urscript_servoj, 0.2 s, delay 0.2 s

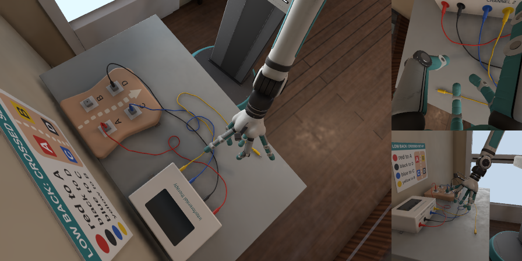R joints -34 44 109 25 -7 150, 589 341 138, 48 26 -84, -65 -53 -54, 50, tips 0 -34 147, 113 -37 129, 19 27 147, -19 27 147, -110 -36 132. Torso joints 760. Base. Camera 835 265 804, -29 -10 -95, -64 76 11
servoj([-0.5933, 0.7705, 1.9074, 0.4438, -0.1287, 2.6233])
rq_move(174)
set_thumb([0.000, -0.034, 0.147])
set_index([0.113, -0.037, 0.129])
set_middle([0.019, 0.027, 0.147])
set_ring([-0.019, 0.027, 0.147])
set_little([-0.110, -0.036, 0.132])
set_torso([0.760])
set_base([0.000, 0.000, 0.0000])

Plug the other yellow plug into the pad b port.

servoj([-0.6277, 0.8024, 1.7683, 0.2668, 0.2533, 2.4717])
set_index([0.112, -0.037, 0.130])
set_little([-0.114, -0.037, 0.128])
set_base([0.000, 0.000, -0.0002])
